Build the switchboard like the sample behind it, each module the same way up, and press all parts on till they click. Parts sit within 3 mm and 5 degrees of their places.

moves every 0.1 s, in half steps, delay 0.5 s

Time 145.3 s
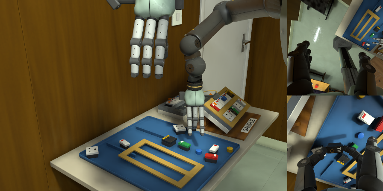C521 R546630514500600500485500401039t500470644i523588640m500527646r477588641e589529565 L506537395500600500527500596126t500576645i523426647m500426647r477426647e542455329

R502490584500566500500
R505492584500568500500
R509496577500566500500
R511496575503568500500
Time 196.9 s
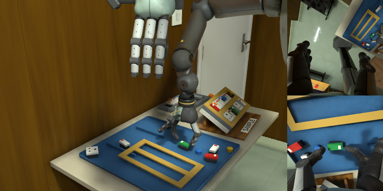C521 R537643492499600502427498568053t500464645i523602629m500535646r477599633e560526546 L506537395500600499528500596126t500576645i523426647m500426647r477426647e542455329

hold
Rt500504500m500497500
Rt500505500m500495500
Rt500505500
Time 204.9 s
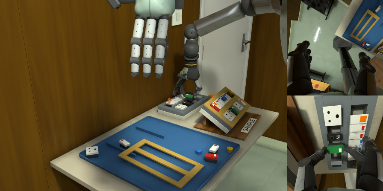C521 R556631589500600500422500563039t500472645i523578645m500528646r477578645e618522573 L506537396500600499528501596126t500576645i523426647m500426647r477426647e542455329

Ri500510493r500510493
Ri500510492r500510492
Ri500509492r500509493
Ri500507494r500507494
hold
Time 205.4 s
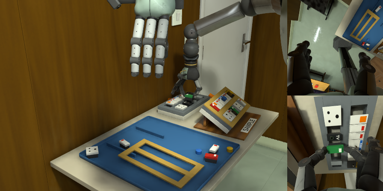C521 R556632589500600500422500563039t500472645i523589639m500528646r477589639e618522573 L506537396500600499528501596126t500576645i523426647m500426647r477426647e542455329

hold
hold
hold
R503496497
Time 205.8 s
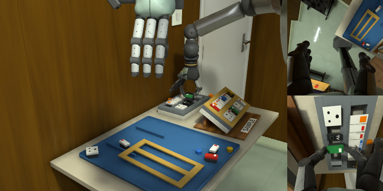C521 R556632589500600500422500563039t500472645i523600630m500528646r477602630e618522573 L506537396500600499528501596126t500576645i523426647m500426647r477426647e542455329

hold
R501496499
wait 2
R502506496503502503500
R502512493504502504500
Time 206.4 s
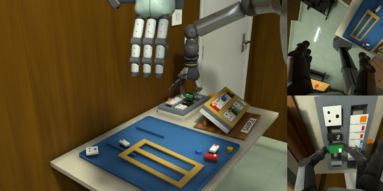C521 R556631589500600500422500563039t500472645i523604628m500528646r477601631e618522573 L506537396500600499528501596126t500576645i523426647m500426647r477426647e542455329

R503514494
R503514497
R503512497
R500510497
R500508497
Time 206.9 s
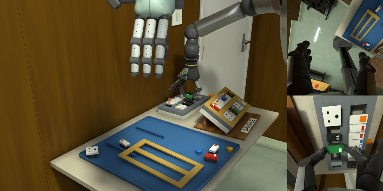C521 R556633589499600501423498563039t500472645i523604628m500528646r477601631e619523573 L506537396500600499528501596126t500576645i523426647m500426647r477426647e542455329

R502510496
R502512496e486500500
R503512497
R501510499
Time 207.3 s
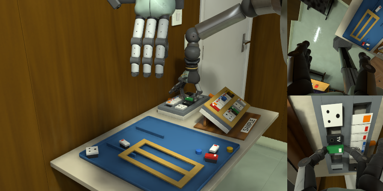C521 R556636588498600501423498563039t500472645i523604628m500528646r477601631e618524573 L506537396500600499528501596126t500576645i523426647m500426647r477426647e542455329

hold
hold
R501502499t500515496m500477493r500503497
R501500499t500505499m500492498r500501499
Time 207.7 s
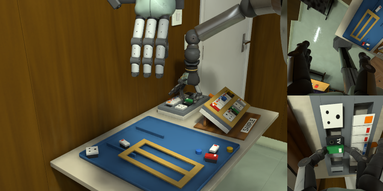C521 R556638588498600502423498563038t500472645i523604628m500528646r477601631e617524573 L506537395500600499528500596126t500576645i523426647m500426647r477426647e542455329

R503498497t500499500m500500501r500501500
Rm500501500
R501496499t500499500r500501499
R501494499t500499500r500499501
R501482499t500497500m500502500r500498502
R501470499t500497500r500499501
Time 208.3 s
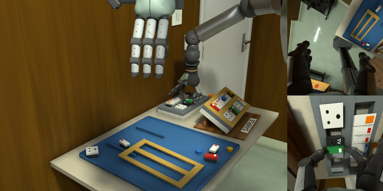C521 R556638588498600501423498563040t500471645i523604628m500529646r477600631e616524573 L506537396500600499528501596126t500576645i523426647m500426647r477426647e542455329

R503466497r500501499
R504472496t500498500r500502498
R500484497t500498500i500499501r500502498
Rr500502498
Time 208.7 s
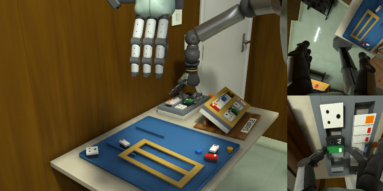C521 R556638588498600501423498563043t500470645i523604628m500531646r477601631e617523573 L506537396500600499527501596126t500576645i523426647m500426647r477426647e542455329

hold
hold
R503498497501500501500t500501500m500499500
R503498497503500503500t500505500m500495500
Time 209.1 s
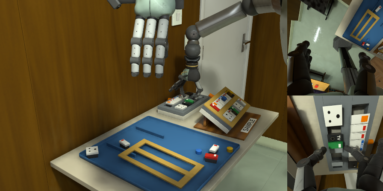C521 R556632588498600502423498563047t500467645i523604628m500532646r477601631e619522573 L506537396500600499528501596126t500576645i523426647m500426647r477426647e542455329

R503498497503500503500t500508500m500492500
R503498497503500503500t500511500m500489500
R501498499504500504500t500511500m500488500
Rt500502500i500499501m500497500
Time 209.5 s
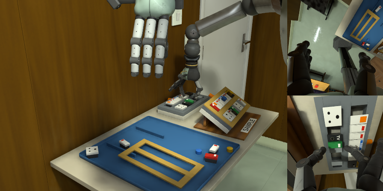C521 R556632588498600501423498563048t500466645i523603629m500532646r477602629e619522573 L506537396500600499528501596126t500576645i523426647m500426647r477426647e542455329

Rt500505499i500497503m500492498r500496503
R502498496501498501500t500502500i500500501m500498500r500501500
Rt500504500m500497500
R501498499500500500500t500500501m500500501
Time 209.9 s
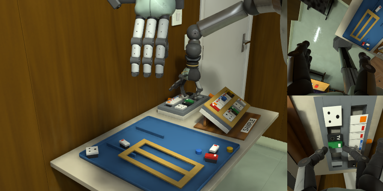C521 R556632588496600503423495563032t500474645i523603629m500524646r477602629e621521573 L506537396500600499528501596126t500576645i523426647m500426647r477426647e542455329

R501498499t500503499i500499501m500494498r500498502
R500500497t500502500i500501499m500499500r500500501
R500508497m500498499
R501518499t500505499i500499500m500494499r500498502
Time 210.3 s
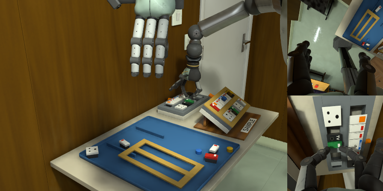C521 R556632588494600505422493563021t500479644i523602629m500517646r477601630e622521573 L506537396500600499528501596126t500576645i523426647m500426647r477426647e542455329

R503526497t500499500i500502498m500502501r500500499
R503530497t500500501i500504497r500501499
R503528497t500499501i500503498m500507503
R504524499i500503497m500509504r500504496
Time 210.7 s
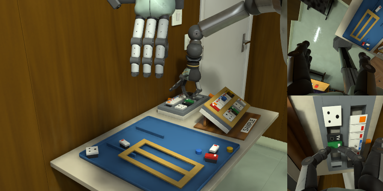C521 R556633588495600504423493563016t500481644i523601631m500515646r477602629e621522573 L506537396500600499528501596126t500576645i523426647m500426647r477426647e542455329

R504522502t500497502m500509504r500503497
Ri500502498m500509505r500503497
Rt500495503m500510504
Rt500494504m500510505
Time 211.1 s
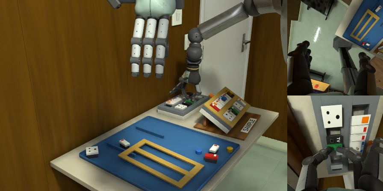C521 R556636588494600505423493563009t500484644i523601631m500511644r477600632e620523573 L506537395500600500528500596126t500576645i523426647m500426647r477426647e542455329

R503516500t500491504m500514505
R503494500t500486504m500519505
R500470494500496500500t500480503m500525504
R491462479500480500500t500486501m500522502
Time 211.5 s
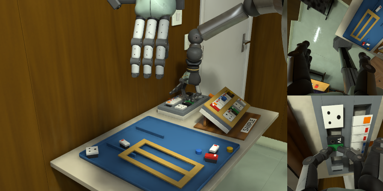C521 R556636588495600505423493563010t500485643i523601631m500512644r477600631e620523573 L506537395500600500528500596126t500576645i523426647m500426647r477426647e542455330

R486464459500460500500t500496499m500503499
R482474440500444500500t500502499m500493498
R477482429499436499500t500504499m500490498
R477488429500434497500t500503499e467494500
R477492429500432497500m500497499e466496499
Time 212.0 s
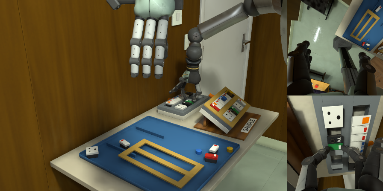C521 R555633587495600504420493560041t500472647i523601631m500531649r477600631e621522573 L506537396500600499527501596126t500576645i523426647m500426647r477426647e542455330

R481494427500434497500
R487498425500434497500
R488496420500432497500
R491496421500434497500
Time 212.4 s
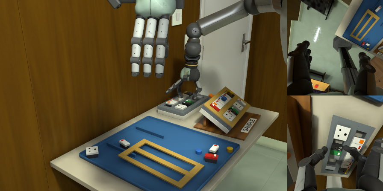C521 R551628574494600501402494521039t500471646i523601631m500528647r477600631e618520573 L506537395500600499527500596126t500576645i523426647m500426647r477426647e542455329

R491498418500434497500
R493502413500434497500e451504491
R494502415501434499500e449502490
R497502412501432499500e442504486
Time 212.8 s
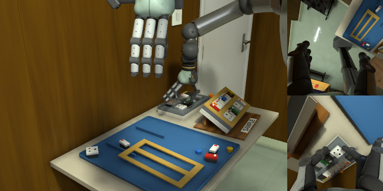C521 R547628558496600499405496470035t500473645i523601631m500526647r477600631e612521573 L506537396500600499528501596126t500576645i523426647m500426647r477426647e542455329

R501504411501434499500
R504504405501440499500
R507508391501462499500
R509512381
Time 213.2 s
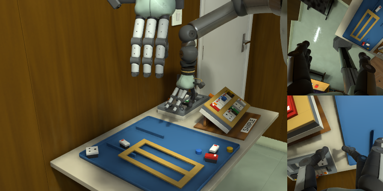C521 R545628539499600498432498427035t500473645i523601631m500526647r477600631e602522571 L506537396500600499528501596126t500576645i523426647m500426647r477426647e542455329

R511516380e416530452
R515518384e418530445
R516522400e429532446
R515526423
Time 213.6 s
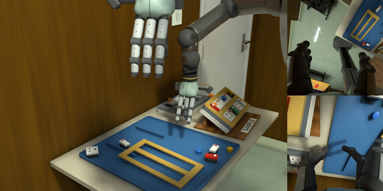C521 R545629519500600500472500404035t500473645i523601631m500526647r477600631e588525566 L506537396500600499528501596126t500576645i523426647m500426647r477426647e542455329

R510526452500500503500
R506524478
R503516494
R503508500
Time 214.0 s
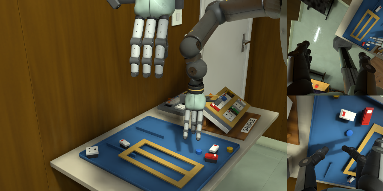C521 R548633493501600500474500403035t500473645i523601631m500526647r477600631e571532554 L506537395500600499527501596126t500576645i523426647m500426647r477426647e542455329

hold
hold
hold
hold
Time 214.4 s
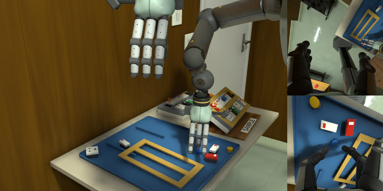C521 R550638484500600500474500404035t500473645i523601631m500526647r477600631e567537549 L506537395500600500528500596126t500576645i523426647m500426647r477426647e542455329

hold
R503500503
hold
hold
hold
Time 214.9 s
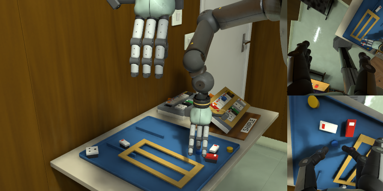C521 R550639484500600500474500404035t500473645i523601631m500526647r477600631e567537549 L506537395500600500527500596126t500576645i523426647m500426647r477426647e542455329

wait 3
R503510500
R503522500
R503530500
R503528500500498500500
R503520500
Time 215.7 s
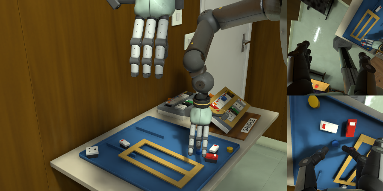C521 R550639485500600500474500404035t500473645i523601631m500526647r477600631e567537549 L506537395500600499528500596126t500576645i523426647m500426647r477426647e542455329

R503510500500500500500
hold
hold
hold
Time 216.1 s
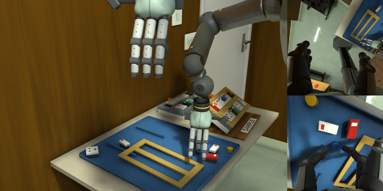C521 R550644484500600500474500403035t500473645i523601631m500526647r477600631e568541548 L506537395500600499528500596126t500576645i523426647m500426647r477426647e542455329

Rt500504500i500502498m500497500r500502498
Rt500505500m500493500
Rt500505500m500490500
Rt500505500i500502498m500495500
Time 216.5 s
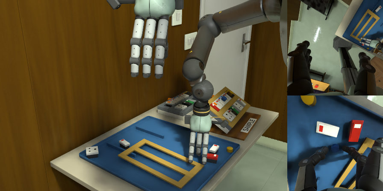C521 R550646485500600500474500403035t500473645i523601631m500526647r477600631e568542548 L506537395500600499528500596126t500576645i523426647m500426647r477426647e542455329

Rt500505500m500495500r500503497
Rt500505500
Rt500504499i500502498m500493498r500503498
Rt500509497i500499501m500485494r500500499
Rt500514494i500496503m500477489r500496503
Ri500493505m500479490r500494505
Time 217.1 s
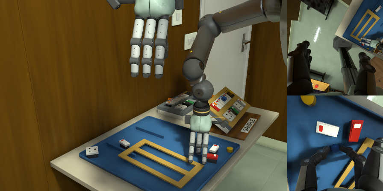C521 R550646485500600500474500403022t500478645i523600631m500518647r477599632e568542548 L506537395500600499528500596126t500576645i523426647m500426647r477426647e542455329

R501492499t500515494i500493505m500479491r500494505
R503478500i500493505r500494505
R500460508i500493504r500493505
R498444524i500493504r500494504
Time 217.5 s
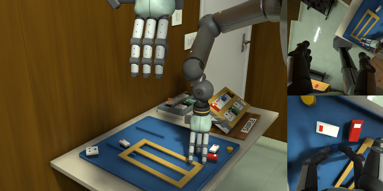C521 R550646485500600500474500403017t500481645i523599632m500515646r477599632e568542548 L506537395500600499528500596126t500576645i523426647m500426647r477426647e542455329

R491442549i500493504r500497502e524452535
R485454580i500493504r500498501e545448548
R482468600i500494503r500497501
R480474610
